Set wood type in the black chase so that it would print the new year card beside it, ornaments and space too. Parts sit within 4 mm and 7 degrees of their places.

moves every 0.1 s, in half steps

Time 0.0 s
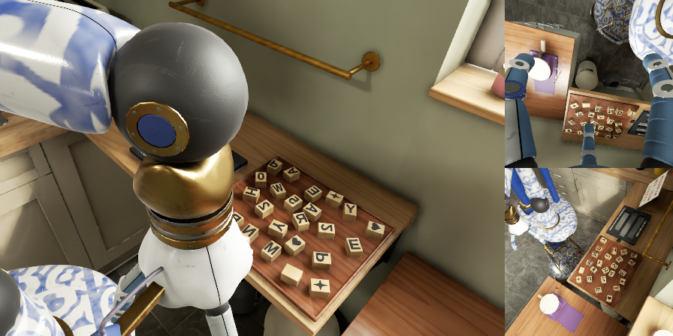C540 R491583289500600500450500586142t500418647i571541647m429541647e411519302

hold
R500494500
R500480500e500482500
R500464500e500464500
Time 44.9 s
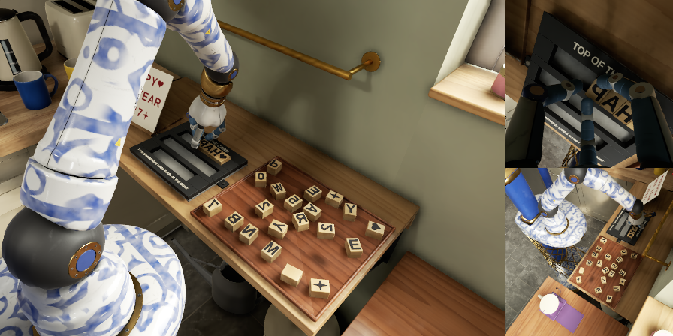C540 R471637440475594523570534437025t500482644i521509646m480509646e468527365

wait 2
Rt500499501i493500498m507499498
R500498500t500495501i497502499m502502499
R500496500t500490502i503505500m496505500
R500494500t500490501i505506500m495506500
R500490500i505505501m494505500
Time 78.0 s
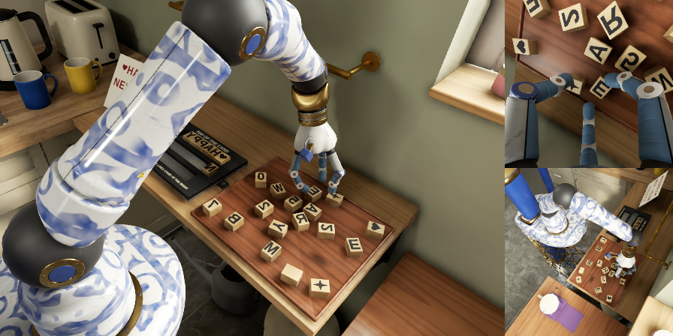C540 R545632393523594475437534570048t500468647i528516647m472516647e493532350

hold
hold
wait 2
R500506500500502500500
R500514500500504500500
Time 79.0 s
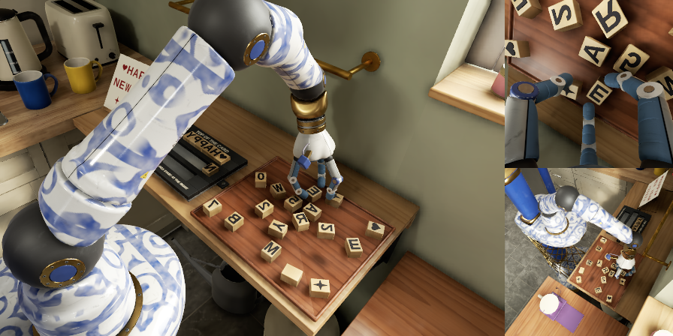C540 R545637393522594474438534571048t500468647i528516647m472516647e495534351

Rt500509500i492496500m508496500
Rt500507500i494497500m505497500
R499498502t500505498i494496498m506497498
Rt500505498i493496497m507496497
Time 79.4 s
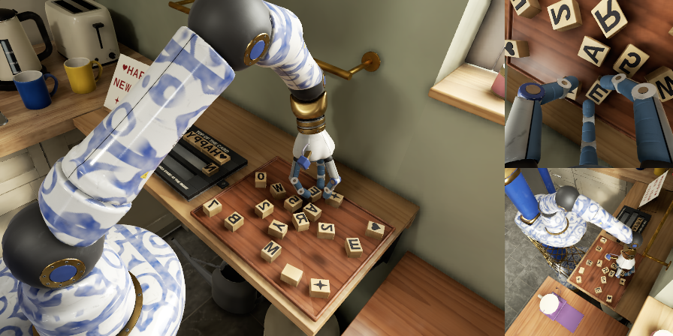C540 R544637393522594474438534571033t500476646i521512646m478512646e495534351

R497500503t500505498i492496497m508496497
Ri494497498
R499498502
R500492500
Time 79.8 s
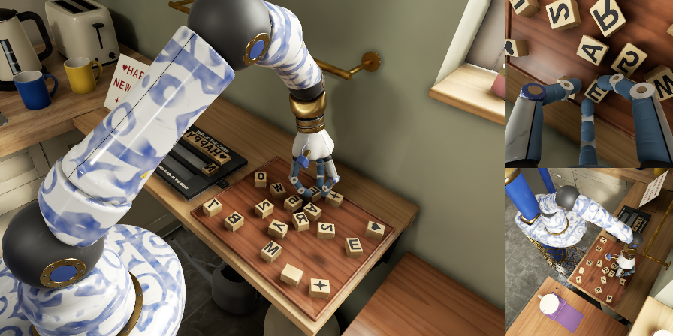C540 R544637394522594474438534571028t500480645i521510646m479510646e495534352

R500480500
R500472500
R500468500
R500468500
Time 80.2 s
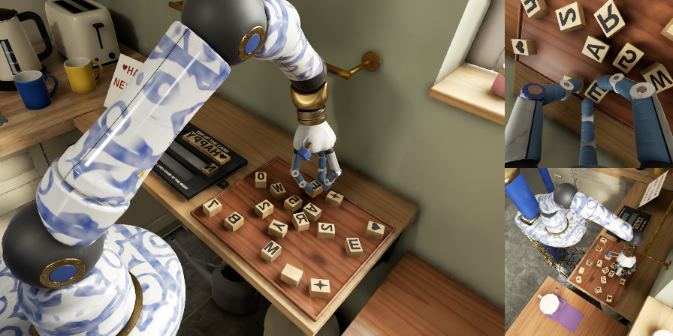C540 R544631394522594475438534571028t500480645i521510646m479510646e493532350

R500478500
hold
hold
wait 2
R493496502
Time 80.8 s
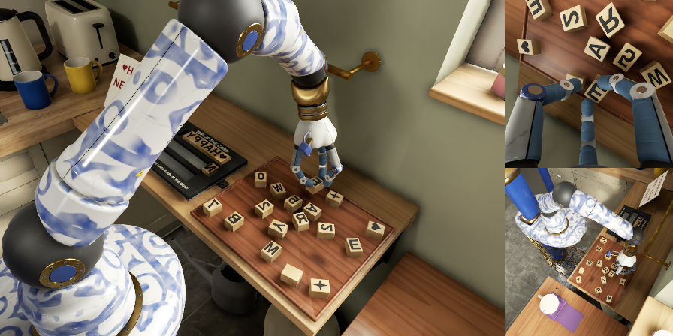C540 R544629394522594475438534571028t500480645i521510646m479510646e492531350

R482492505
R456486514498498499500
R429484523498496499500
R406486532499494502500
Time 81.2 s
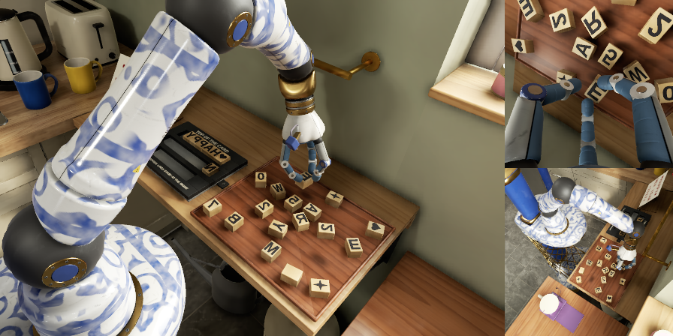C540 R538627396523594474438534570028t500480645i521510645m479510646e488528350

R394488532
R389492536500496500500
R388496537500494500500
R388500537499494502500
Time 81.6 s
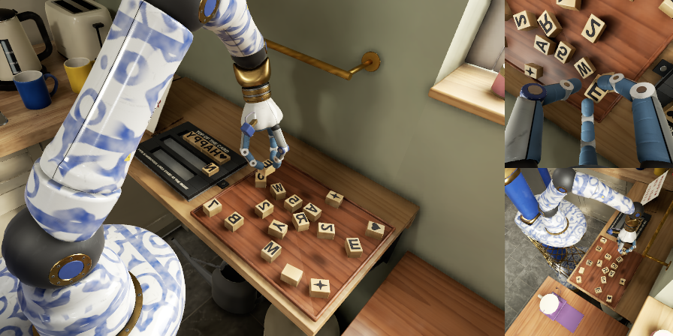C540 R513625404525594475435535568028t500480645i521510646m479510646e479524353

R389502536499494502500
R389504536
R392506535500496503500e475506526
R402512533500496503500e481512528
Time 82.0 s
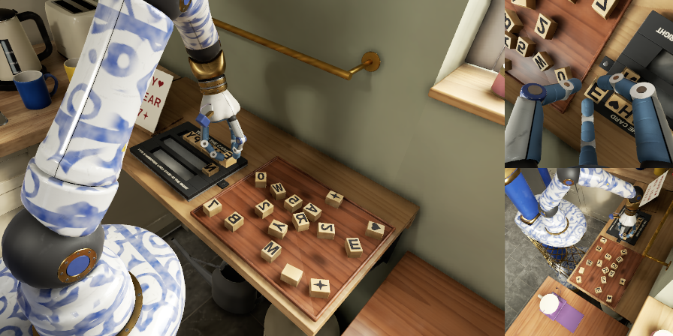C540 R490626412525594476433535565028t500480645i521510646m479510646e472523359

R418516527500496500500
R446516516
R472510510500498503500
R492504503
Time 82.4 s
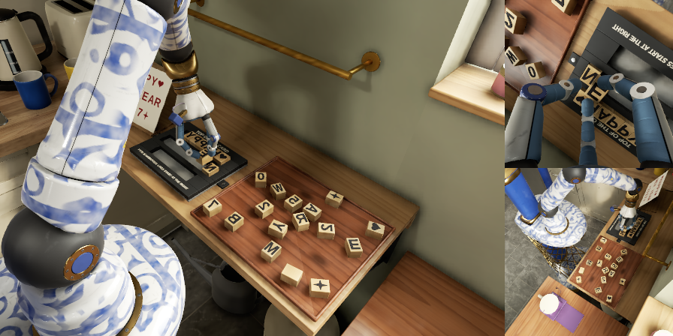C540 R478629417526594477431535564028t500480645i521510646m479510646e468526364

hold
R500500500500500500500
R500500500
hold
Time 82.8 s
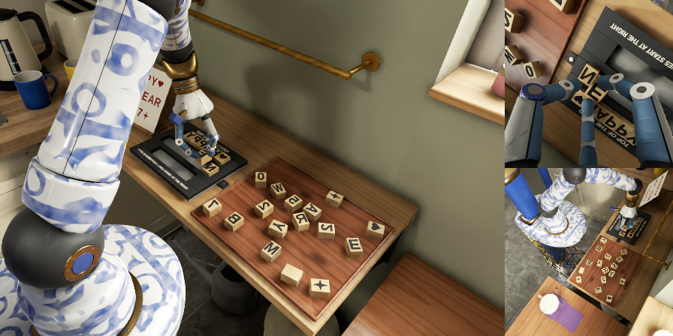C540 R478629417525594477431534563028t500480645i521510645m479510646e469526364

R500502500
R499504502500502500500
R497508503
R499508502
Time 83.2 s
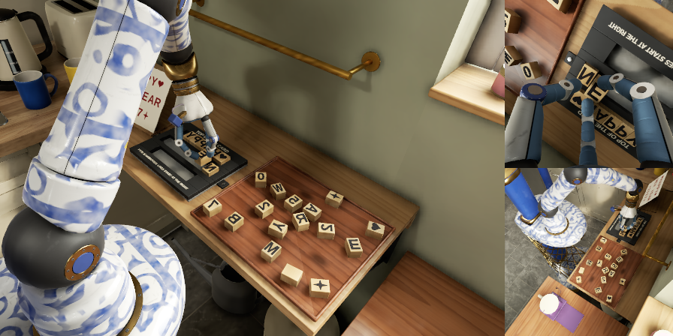C540 R477631417525594476431534564028t500480645i521510646m479510646e469526365

R500508500
R500510500
R500510500
R500510500
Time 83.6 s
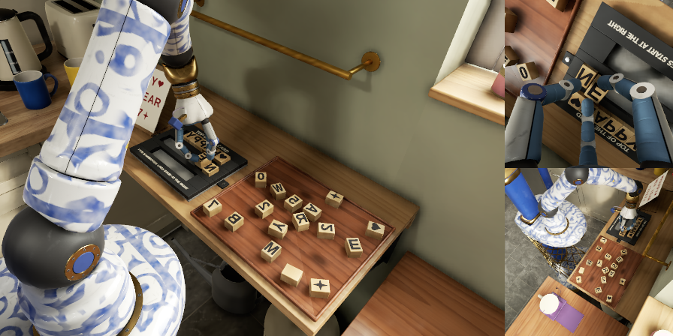C540 R477633417525594476431534564028t500480645i521510645m479510646e469527366

R501510498
R501510498
R501508498
R501508498
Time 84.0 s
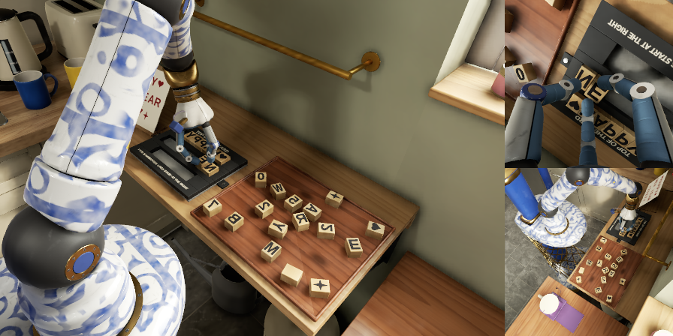C540 R478635417525594476431534564028t500480645i521510645m479510646e469528366

R501510498
R501510498
R501508498
hold
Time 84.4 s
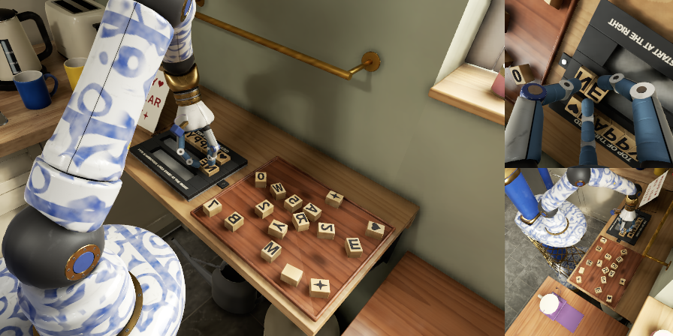C540 R478637417525594476431534564028t500480645i521510646m479510646e470529367

hold
hold
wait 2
R501498498
R503498497t500497501i497501499m503500499
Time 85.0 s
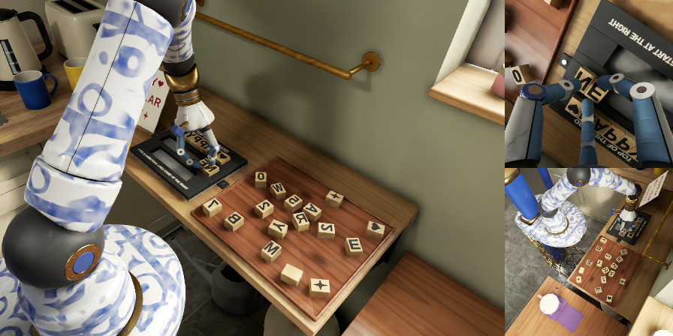C540 R478637416525594476431534564028t500480645i521510646m479510646e470529367

R503496497t500493501i502503500m498503500
R501494498t500491502i504505501m495505501
R500490500i505504501
R500484500t500496501
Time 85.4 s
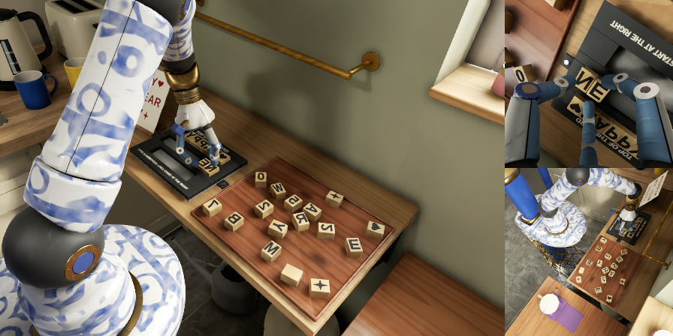C540 R478635416525594476431534564041t500472647i524514646m475514646e470528366

R500476500t500496500i504502500m496502500
R503472497501504498500i503502500
R514470491507518495500m498501500
R527472481514536493500
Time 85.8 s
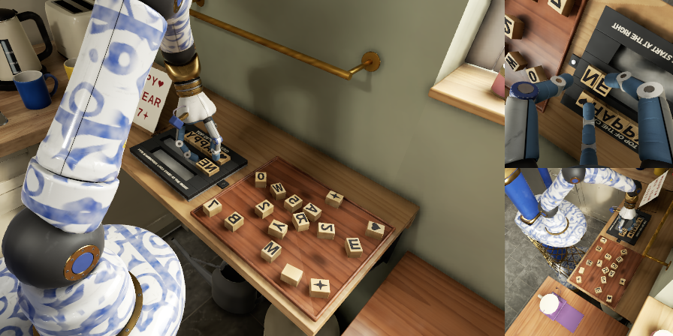C540 R480629415525594478438533571048t500468646i528516646m473516646e468525363

R543482469522558490500
R556492461530576487500
R563500459533588486500
R564502458533592489500
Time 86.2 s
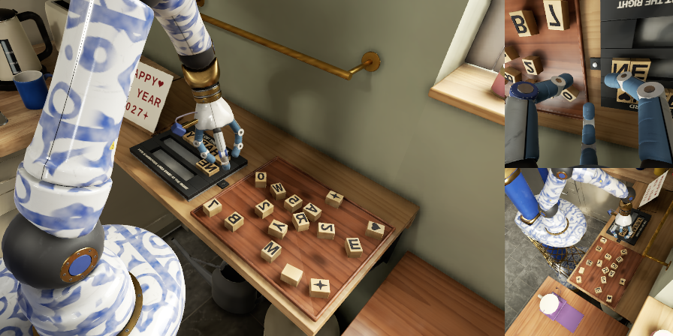C540 R491628407523596485488518598048t500468646i528516646m472516646e467519354

R567502460532594491500
R566502462533594492500
R566502465532594494500
R567502466532594496500
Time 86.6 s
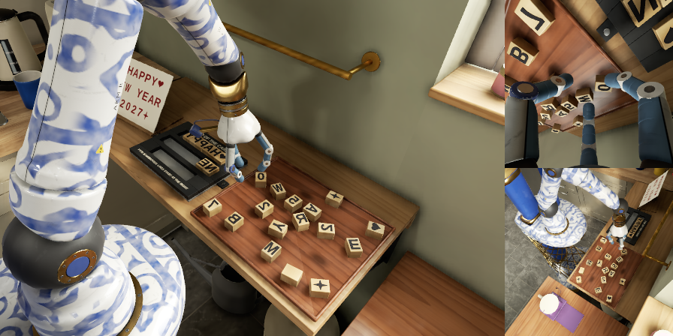C540 R505629400521598494553494585048t500468646i528516646m472516646e466515347

R569502467531594498500
R570502468531596501500
R570502471531596504500
R573500471530594505500
